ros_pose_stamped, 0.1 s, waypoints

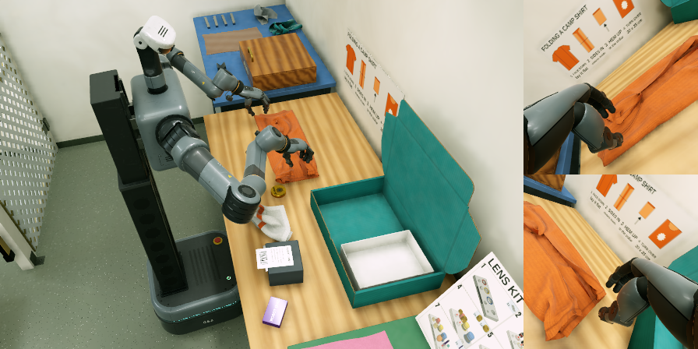R 489 -136 113, 11 3 -99, 95 27 12, 39, tips 16 19 124, 26 75 125, 6 75 125, -15 75 121. L 449 237 104, 16 -3 -99, -97 15 -16, 40, tips 17 -19 123, 26 -75 125, 6 -75 125, -15 -75 121. Base. Camera 61 -1293 1214, 17 70 -69, 95 -29 -6
right_pose: {position: {x: 0.4892, y: -0.1363, z: 0.1126}, orientation: {x: 0.601, y: 0.797, z: 0.047, w: 0.036}}
right_gripper: {position: 0.0391}
right_thumb: {thumb_x: 0.0164, thumb_y: 0.0191, thumb_z: 0.1236}
right_index: {index_x: 0.0260, index_y: 0.0746, index_z: 0.1248}
right_middle: {middle_x: 0.0056, middle_y: 0.0748, middle_z: 0.1246}
right_ring: {ring_x: -0.0151, ring_y: 0.0752, ring_z: 0.1213}
left_pose: {position: {x: 0.4493, y: 0.2366, z: 0.1044}, orientation: {x: -0.648, y: 0.757, z: -0.063, w: 0.052}}
left_gripper: {position: 0.0396}
left_thumb: {thumb_x: 0.0170, thumb_y: -0.0186, thumb_z: 0.1231}
left_index: {index_x: 0.0261, index_y: -0.0745, index_z: 0.1246}
left_middle: {middle_x: 0.0056, middle_y: -0.0749, middle_z: 0.1246}
left_ring: {ring_x: -0.0151, ring_y: -0.0752, ring_z: 0.1212}
base: {forward: 0.0000, left: 0.0000, turn_left: 0.000}

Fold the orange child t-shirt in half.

right_pose: {position: {x: 0.4878, y: -0.1459, z: 0.1128}, orientation: {x: 0.584, y: 0.810, z: 0.047, w: 0.035}}
right_gripper: {position: 0.0396}
right_thumb: {thumb_x: 0.0166, thumb_y: 0.0197, thumb_z: 0.1236}
right_index: {index_x: 0.0256, index_y: 0.0739, index_z: 0.1248}
right_middle: {middle_x: 0.0056, middle_y: 0.0741, middle_z: 0.1245}
right_ring: {ring_x: -0.0149, ring_y: 0.0753, ring_z: 0.1213}
left_pose: {position: {x: 0.4522, y: 0.2259, z: 0.1074}, orientation: {x: -0.664, y: 0.743, z: -0.064, w: 0.055}}
left_thumb: {thumb_x: 0.0170, thumb_y: -0.0184, thumb_z: 0.1231}
left_index: {index_x: 0.0257, index_y: -0.0739, index_z: 0.1245}
left_ring: {ring_x: -0.0149, ring_y: -0.0753, ring_z: 0.1211}
base: {forward: 0.0000, left: 0.0000, turn_left: 0.016}
